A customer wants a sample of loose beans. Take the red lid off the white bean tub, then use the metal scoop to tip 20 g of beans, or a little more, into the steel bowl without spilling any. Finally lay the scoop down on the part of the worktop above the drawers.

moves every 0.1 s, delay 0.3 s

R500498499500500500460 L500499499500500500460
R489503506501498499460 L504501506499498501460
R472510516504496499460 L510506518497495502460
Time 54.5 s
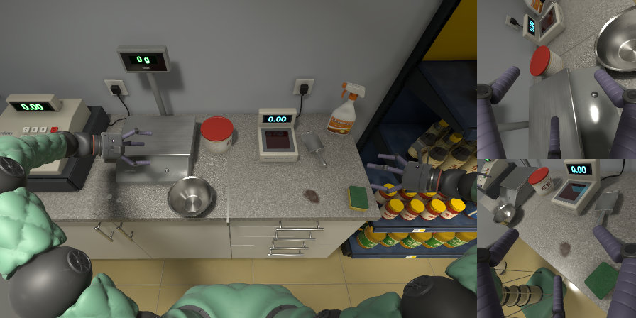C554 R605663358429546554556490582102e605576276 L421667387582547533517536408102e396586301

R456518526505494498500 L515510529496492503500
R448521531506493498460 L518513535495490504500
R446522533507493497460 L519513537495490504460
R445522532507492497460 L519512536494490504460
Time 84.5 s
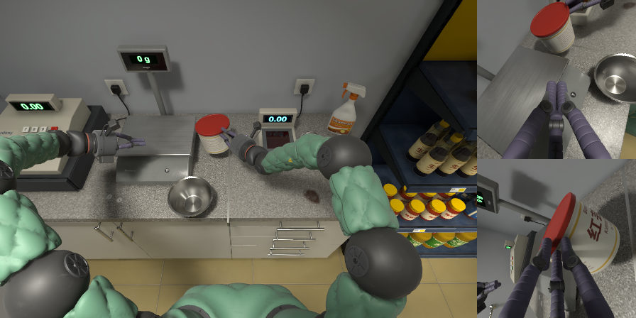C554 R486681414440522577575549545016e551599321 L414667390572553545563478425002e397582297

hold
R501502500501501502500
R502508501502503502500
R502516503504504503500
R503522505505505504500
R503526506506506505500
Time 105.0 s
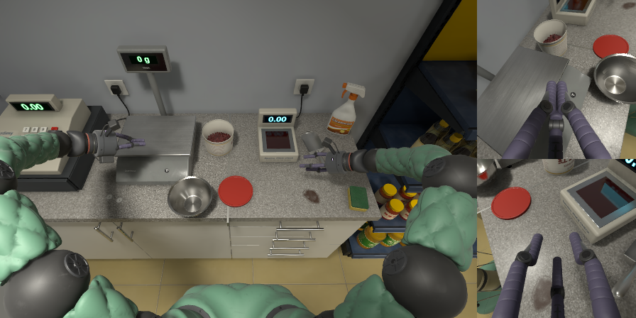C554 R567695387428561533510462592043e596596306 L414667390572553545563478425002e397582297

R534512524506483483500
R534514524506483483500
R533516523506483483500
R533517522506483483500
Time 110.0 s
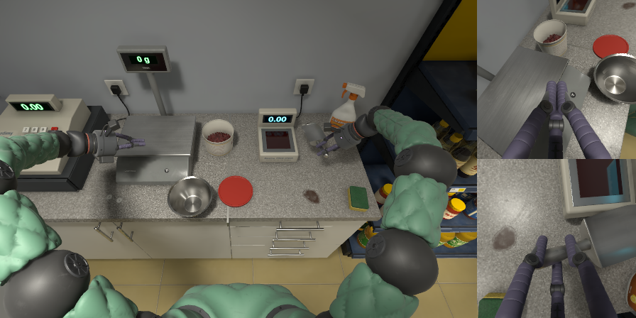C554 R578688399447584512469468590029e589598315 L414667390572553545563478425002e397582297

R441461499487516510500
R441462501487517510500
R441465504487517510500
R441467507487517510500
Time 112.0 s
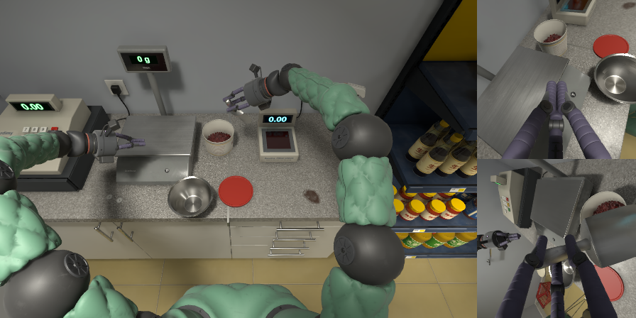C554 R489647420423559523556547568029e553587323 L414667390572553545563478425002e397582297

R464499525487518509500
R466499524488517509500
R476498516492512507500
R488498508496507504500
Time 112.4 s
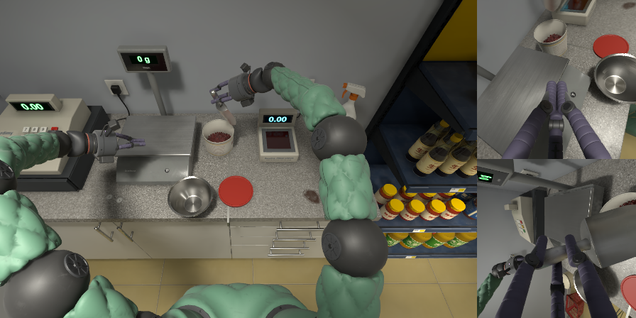C554 R476647429422555530562562548029e546593327 L414667390572553545563478425002e397582297

hold
hold
hold
hold
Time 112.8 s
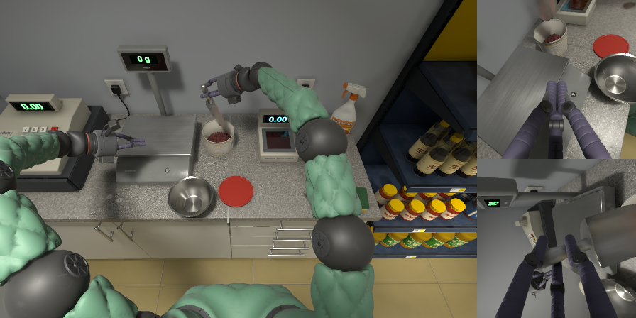C554 R470647433422552535563569536029e541596329 L415667390572553545563478425002e398582296

hold
hold
R503498498
hold
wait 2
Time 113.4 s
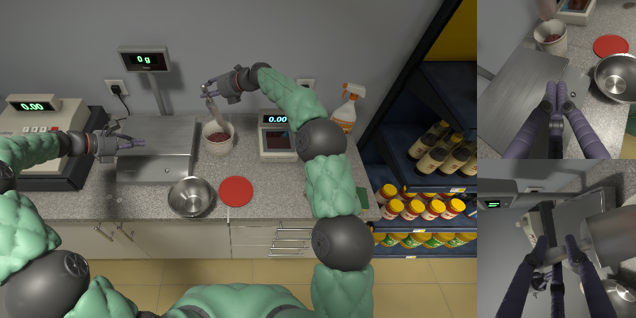C554 R470647433422553535563569536029e541596329 L414667390572553545563478425002e397582297

hold
R511512501498502505500
R520525503497503510500
R529538505496505514500
R531541507496505516500
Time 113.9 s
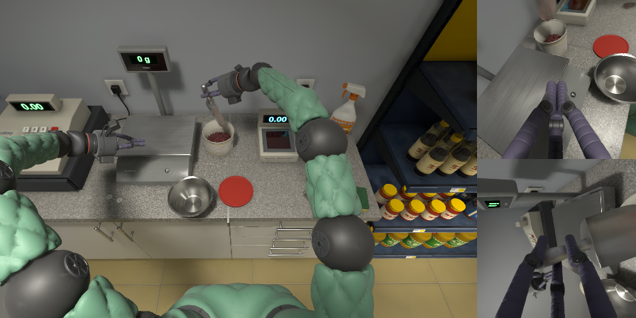C554 R470647433422553535563569536029e541596329 L414667390572553545563478425002e397582297

R530541507496505515500
R527540506496504514500
R521536504497504511500
R516532502498503508500
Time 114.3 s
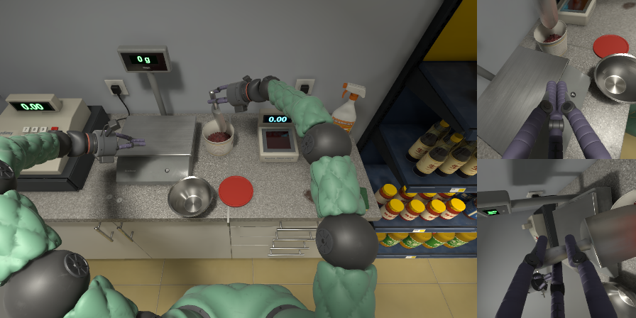C554 R477657435418544536555578531029e547603331 L414667390572553545563478425002e397582297

R511527500498502505500
R508523499499501503500
R506521499499501503500
R503521498500500501500
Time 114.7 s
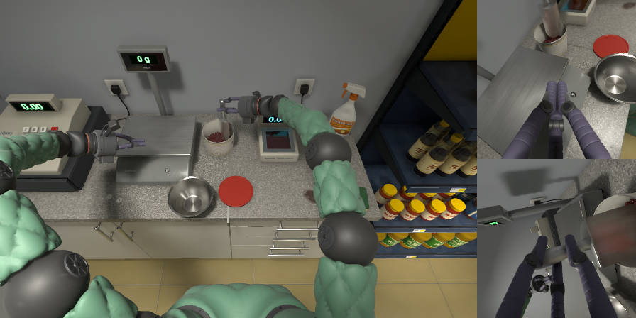C554 R484670437414534538545585526029e551614334 L414667390572553545563478425002e397582296

R492517496502499493500
R480510493504497485500
R470505490505496479500
R466503487506495476500
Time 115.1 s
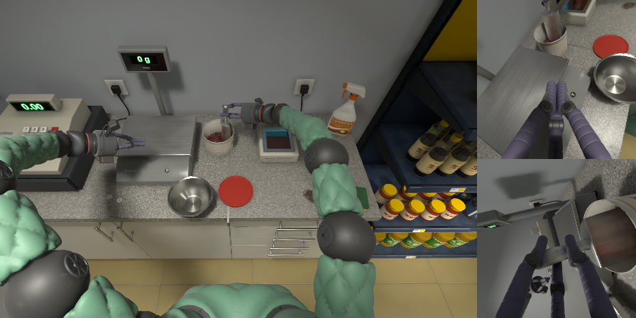C554 R486677438413531539542587525029e552620336 L414667390572553545563478425002e397582297

R467504486507494476500
R469505486508493476500
R472506486508491477500
R474506485508490478500
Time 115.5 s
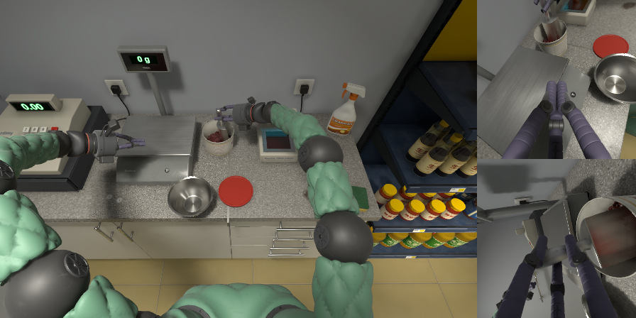C554 R477680435420547538559575532029e544613335 L414667390572553545563478425002e397582297

R477507485509488479500
R481507484510487480500
R486506484510486482500
R490504483510484483500
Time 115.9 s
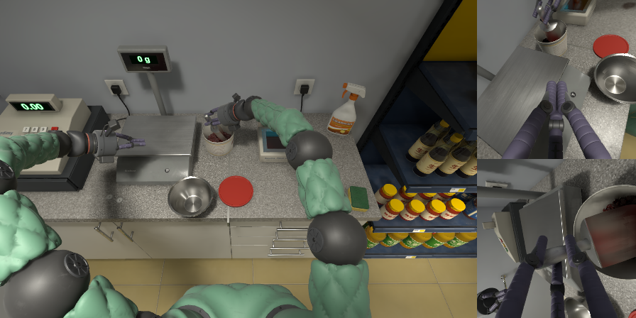C554 R469682432429561535570557542029e538610334 L414667390572553545563478425002e397582297

R494501482510483485500
R497499481511481486500
R499498480511480487500
R501499479511480488500
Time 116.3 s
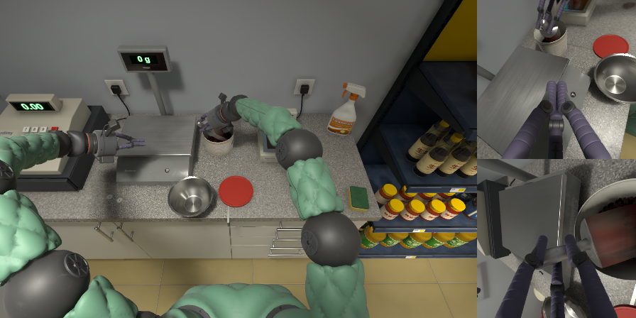C554 R463685426439573531572534560029e532606332 L415667390572553545563478425002e398582297

R503498479511480489500
R504499478512480490500
R506498478512479491500
R507499477512479491500
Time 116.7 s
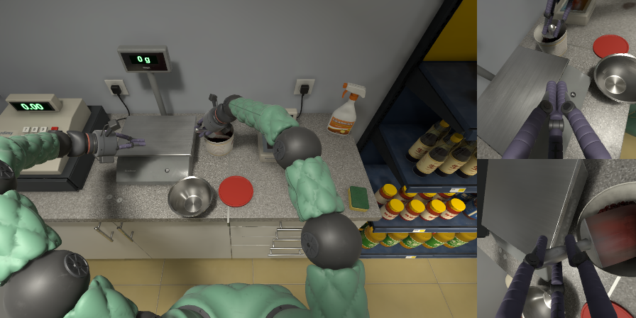C554 R462686420444578528561516578029e531602330 L415667390572553545563478425002e398582297

R509499478512479492500
R511500478513479493500
R514501478513479494500
R516502478513479495500
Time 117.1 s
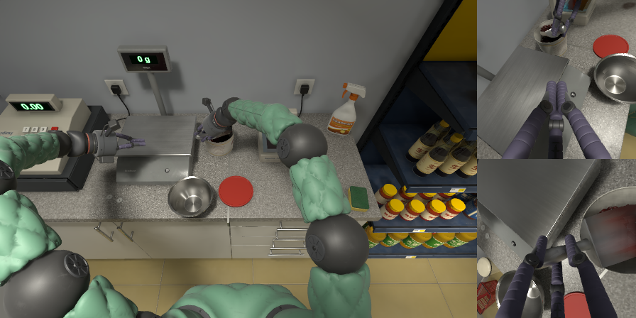C554 R463686413446580525542500591029e533597327 L415667390572553545563478425002e398582297

R517502478513480495500
R518502479514479496500
R520502480515480497500
R521502482515480498500
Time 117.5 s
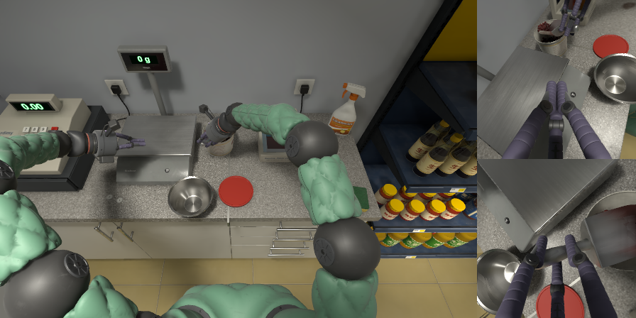C554 R467687407445580524519484597029e537592325 L415667390572553545563478425002e398582297

R523503484515480498500
R525504485516480499500
R526504486516480500500
R527502487516480501500
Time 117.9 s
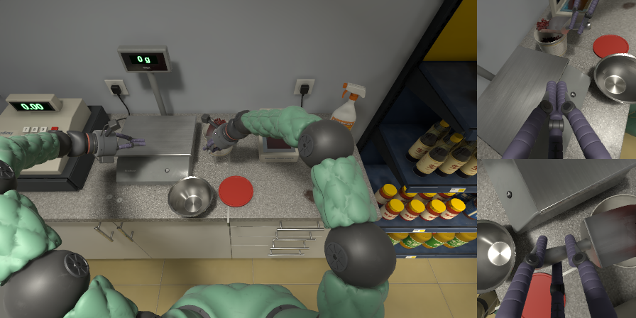C554 R473688401443578524496468595029e543590322 L414667390572553545563478425002e397582297

R528494488516480501500
R527486490515481502500
R520486493511486502500
R512490495
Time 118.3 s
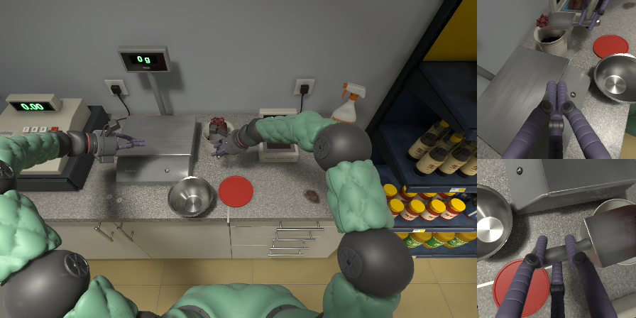C554 R480690397438575524478454586029e548590320 L414667390572553545563478425002e397582297

hold
hold
R501498499501500500500
hold
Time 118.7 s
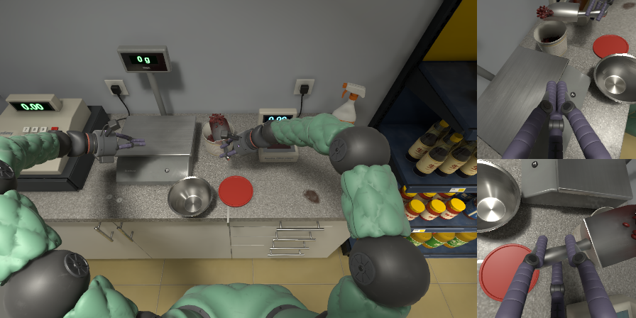C554 R487687395433571523465443574029e554589317 L414667390572553545563478425002e397582297

hold
hold
hold
hold
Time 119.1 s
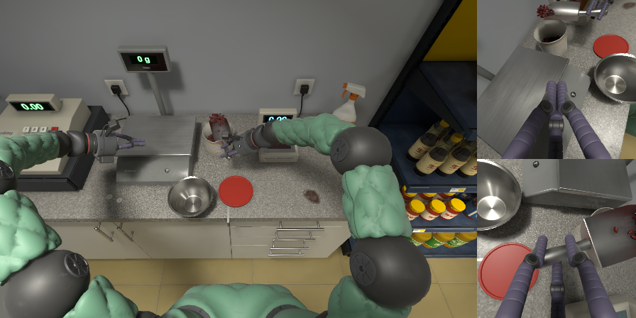C554 R487686394433571523465443574029e554588317 L414667390572553545563478425002e397582297

hold
hold
R501498499501500501500
hold
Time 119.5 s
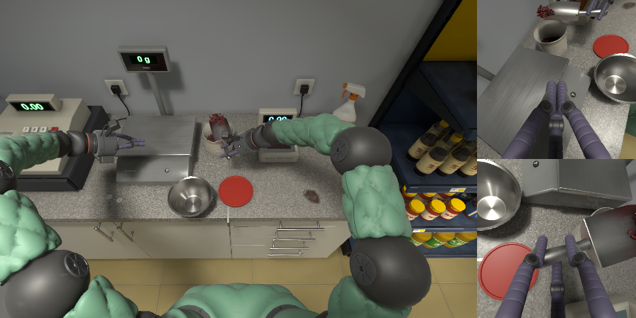C554 R487686394433571523465443574029e554588317 L414667390572553545563478425002e397582297

hold
hold
hold
R506500499504497501500
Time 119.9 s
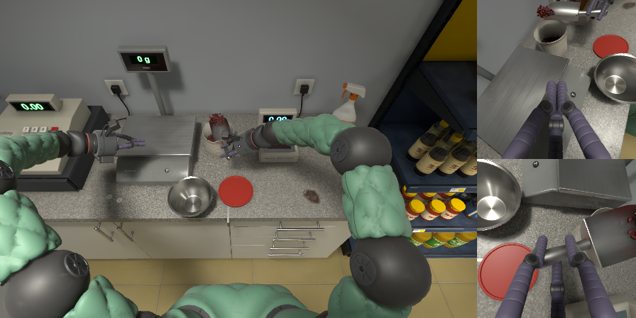C554 R487687394433570523465442574029e554589317 L414667390572553545563478425002e397582297

R510503498506494502500
R513506493509490503500
R512507485509489504500
R504507471507489503500
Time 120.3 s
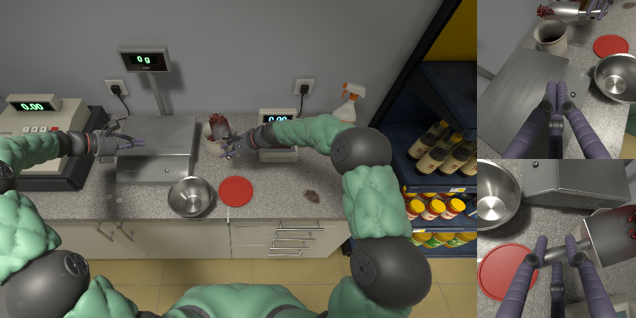C554 R488687394432569523464441572029e555589317 L414667390572553545563478425002e397582297

R494506457504491502500
R487505447502492500500
R483505442501492500500
R482505441500492500500
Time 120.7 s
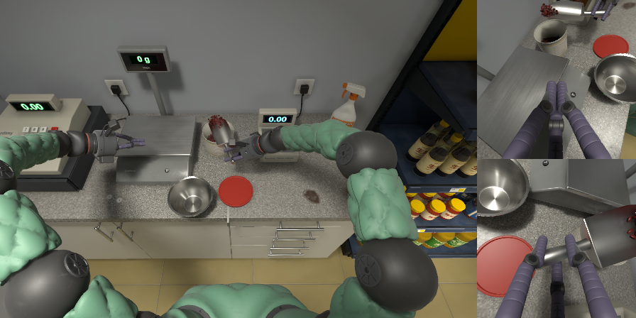C554 R490689391427565521459434563029e558591315 L414667390572553545563478425002e397582297

R482506440499493500500
R482506440499493500500
R483505440500493500500
R482505440500492500500
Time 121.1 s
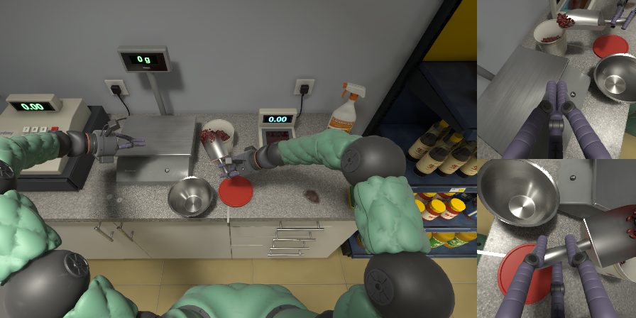C554 R484692371426565515453433558029e557587308 L414667390572553545563478425002e397582297

R483505440500492500500
R484505441499493500500
R487505442499493500500
R496504447498495499500
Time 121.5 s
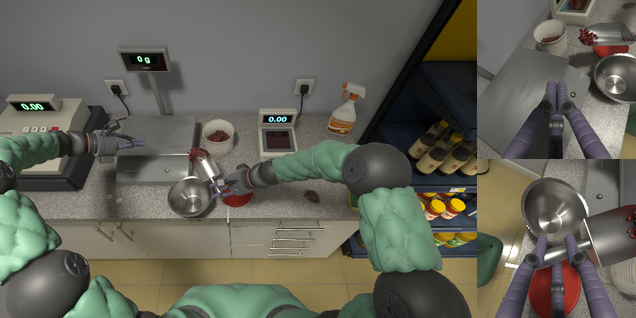C554 R478694352425566509448434554029e555585302 L414667390572553545563478425002e397582297

R506503453497496498500
R516501461496498497500
R519500467496498497500
R516499478497499498500
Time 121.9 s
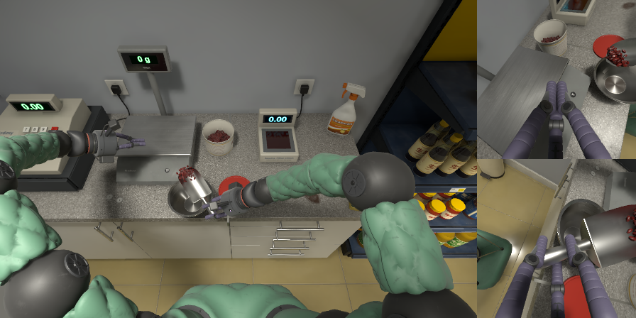C554 R474696334425566503444435552029e554583296 L414667390572553545563478425002e397582297

R509499488
hold
hold
hold
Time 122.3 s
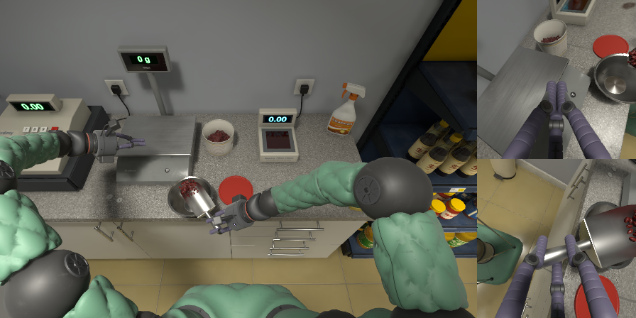C554 R479697325427569499441439553029e556580293 L414667390572553545563478425002e397582297

hold
R493495495496506498500
R485492492490512495500
R478489489486516493500
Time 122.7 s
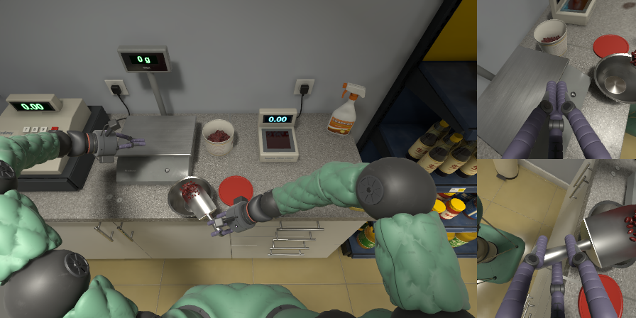C554 R479697324428569498441440554029e556580293 L414667390572553545563478425002e397582297

R476488489485517493500
R475488489485518493500
R475487491485518494500
R474487493485518494500
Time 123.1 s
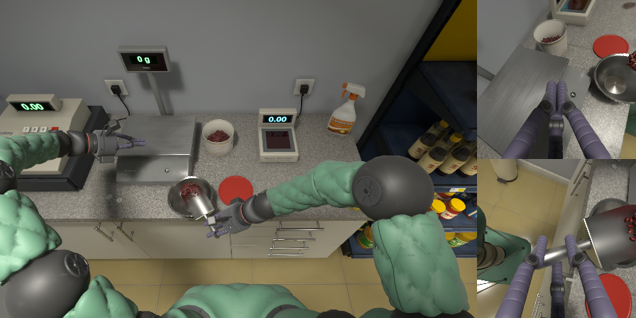C554 R474695322432573499445449567029e551576292 L414667390572553545563478425002e397582297

R474487496485518495500
R473488498484519497500
R472488501484520498500
R472488504485520499500
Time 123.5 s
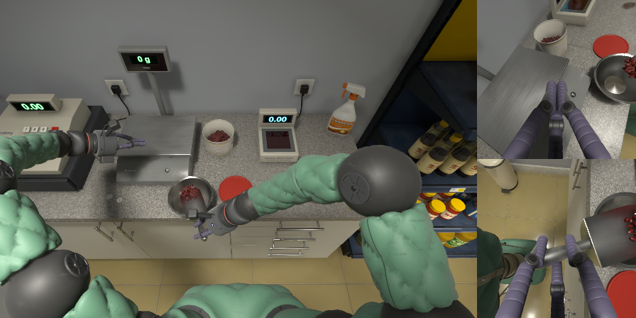C554 R466692320437578499458467584029e543570293 L414667390572553545563478425002e397582297

R472487506485520499500
R473487508485520500500
R475487510485519501500
R478487512484519502500
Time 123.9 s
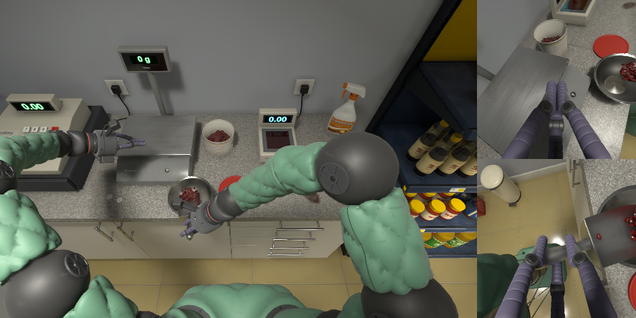C554 R457688320440580499477484596029e535567296 L414667390572553545563478425002e398582297

R481486514484519503500
R484486517484519504500
R487486520484518505500
R489486523483518506500
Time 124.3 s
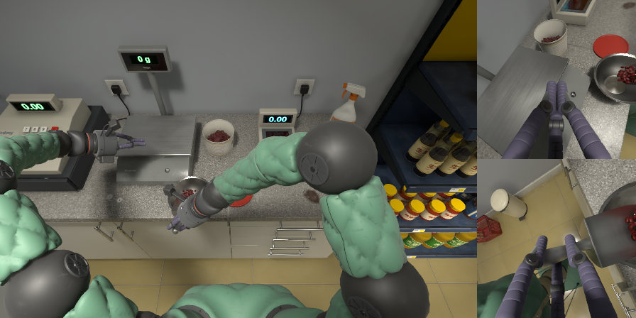C554 R449685324439579497499502600029e530566299 L415667390572553545563478425002e398582297

R491485524483517507500
R492485525483517508500
R494485526484517508500
R495486526483517508500
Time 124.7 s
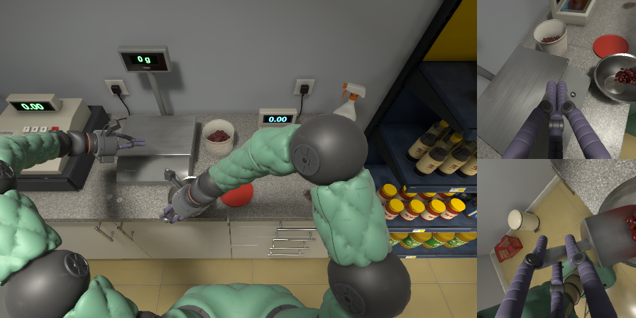C554 R444681331434575496518522596029e530567303 L415667390572553545563478425002e398582297

R497487526483516509500
R501488526483515510500
R505489526483514511500
R509490527483513513500
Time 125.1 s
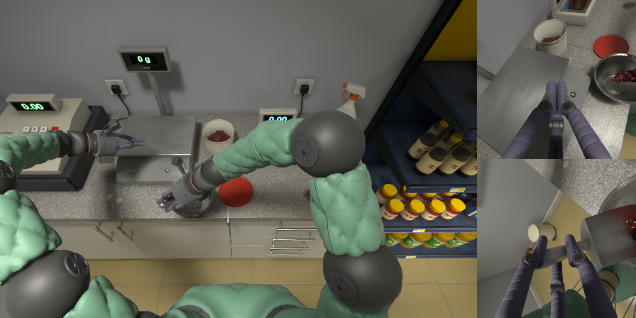C554 R441677340427568495533542585029e532569307 L415667390572553545563478425002e398582297

R513492526482512514500
R517494527483511515500
R521495526483509516500
R523497526483508517500
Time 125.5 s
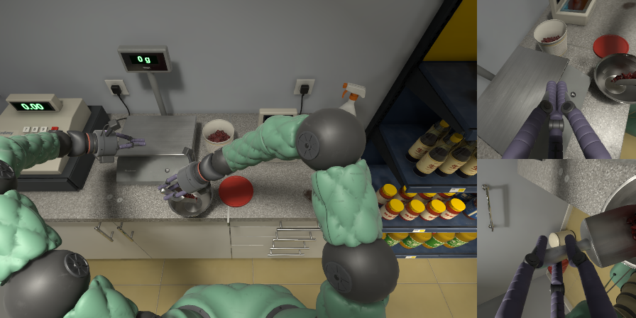C554 R443674348418557495538562569029e536574313 L415667390572553545563478425002e398582297

R525498525483507517500
R525501525483507517500
R526503524483506518500
R527505523483504519500
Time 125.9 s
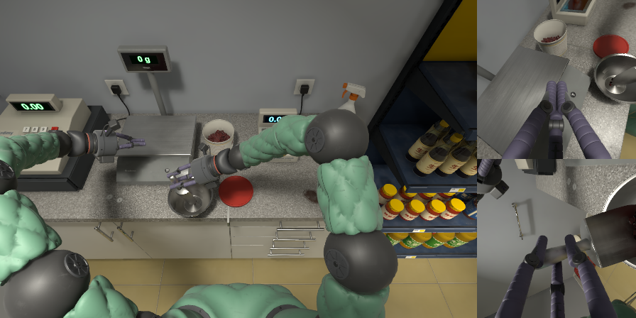C554 R449673357408540494532580551029e543582320 L415667390572553545563478425002e398582297

R528508522484503519500
R528510522484502519500
R528511521484502520500
R529512521484502520500
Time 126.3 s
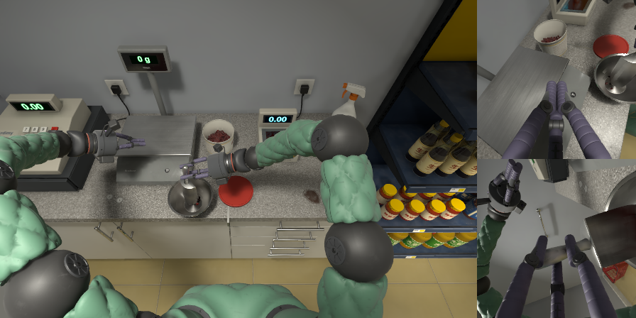C554 R457674365402520494517593532029e549594327 L414667390572553545563478425002e397582297

R528512519485502519500
R521509513489501514500
R512504507
hold
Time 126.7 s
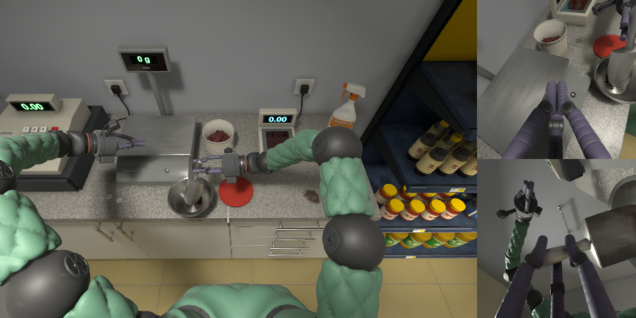C554 R466678372400497495496599515029e554610333 L414667390572553545563478425002e397582297

hold
hold
hold
hold
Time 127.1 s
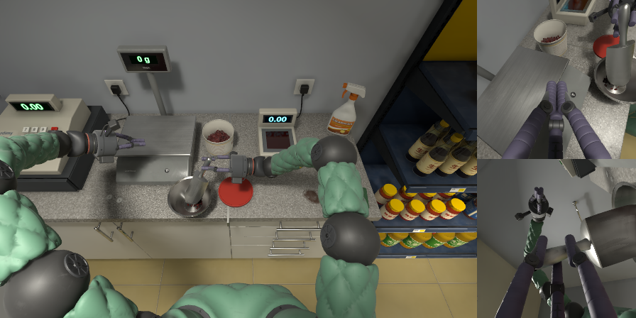C554 R470680375401487496487599508029e555615335 L414667390572553545563478425002e397582297

hold
R500498499499500500500
hold
hold
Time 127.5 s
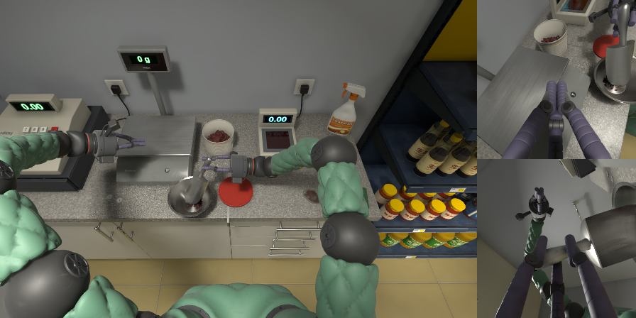C554 R470681375401487496487599508029e555616335 L414667390572553545563478425002e397582297

hold
R494489493503502496500
R488480487506503493500
R482473481508504489500
R480472479509505488500
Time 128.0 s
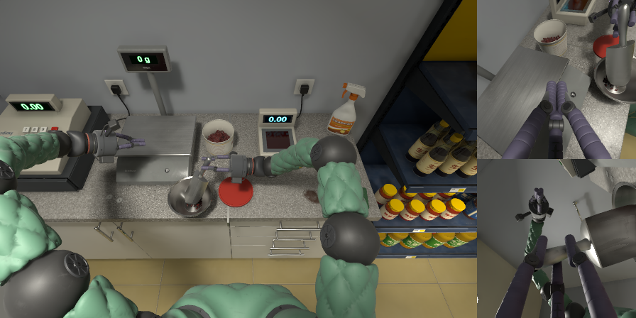C554 R469681375401488496487599507029e555615334 L414667390572553545563478425002e397582297

R479473479509505488500
R479474480508504489500
R478478481508503489500
R478480481507503489500
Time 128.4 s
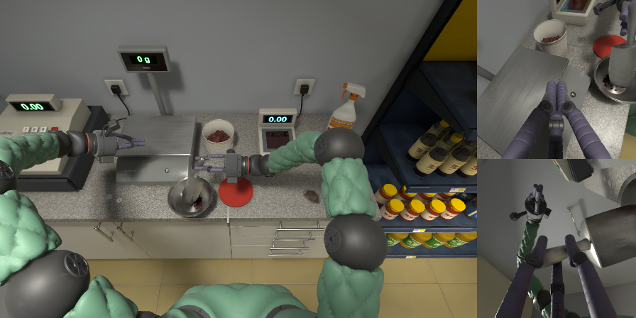C554 R463673370400499501499599516029e553598329 L414667390572553545563478425002e397582297

R477483481507503489500
R478484482507503490500
R484489487505502492500
R492493492
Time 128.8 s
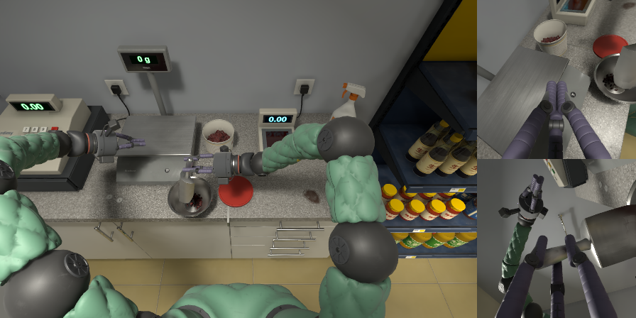C554 R456666364401512506513596524029e548586322 L414667390572553545563478425002e397582297

hold
hold
hold
hold
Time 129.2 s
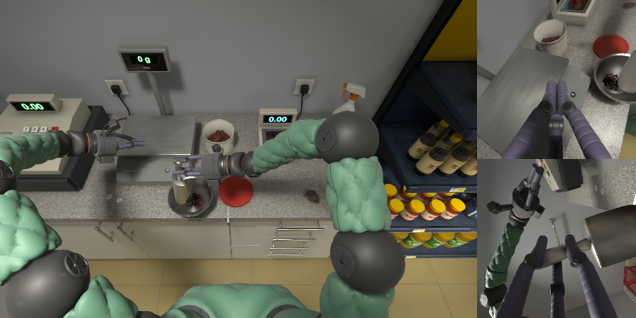C554 R451664361402520509522593529029e546580318 L414667390572553545563478425002e398582297

R496499496
R492500494500501501500
R488501492
R487501492500502500500
